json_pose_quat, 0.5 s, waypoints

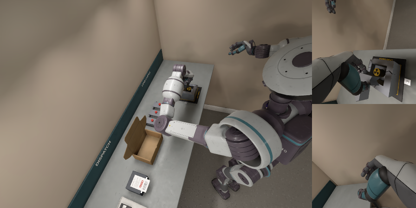R 613 -428 366, 71 45 -54, 53 -85 0, 43, tips 22 26 153, 34 90 154, 9 89 155. L 734 -48 174, 34 11 -93, 0 99 11, 24, tips 21 -37 153, 34 -83 155, 9 -80 154. Base. Camera -113 577 1204, 60 -21 -77, -52 -84 -17
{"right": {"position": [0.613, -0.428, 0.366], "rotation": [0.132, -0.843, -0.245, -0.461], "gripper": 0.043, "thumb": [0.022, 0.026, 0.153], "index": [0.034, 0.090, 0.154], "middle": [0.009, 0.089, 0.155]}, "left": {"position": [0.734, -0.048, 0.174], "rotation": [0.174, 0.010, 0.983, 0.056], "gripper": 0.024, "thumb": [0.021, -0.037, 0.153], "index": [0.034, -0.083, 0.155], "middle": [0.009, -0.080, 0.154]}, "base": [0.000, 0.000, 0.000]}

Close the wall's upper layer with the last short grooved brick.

{"right": {"position": [0.611, -0.427, 0.367], "rotation": [0.131, -0.843, -0.245, -0.461]}, "left": {"position": [0.733, -0.047, 0.179], "rotation": [0.175, 0.011, 0.983, 0.057], "gripper": 0.009, "thumb": [0.020, -0.066, 0.142], "index": [0.030, -0.063, 0.148], "middle": [0.009, -0.065, 0.148]}, "base": [-0.003, -0.037, -0.143]}
